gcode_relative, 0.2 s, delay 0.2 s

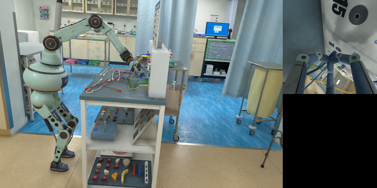R 690 -95 930, 60 -65 -46, 32 -33 89, 1, tips 0 -10 133, 5 2 129, -8 6 134. Base. Camera 658 -1708 1336, 2 94 -33, 100 0 7

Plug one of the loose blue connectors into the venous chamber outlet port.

G91 G1 X2.7 Y-5.5 Z0.8 A0.1 B0.6 C-0.1 S0.0
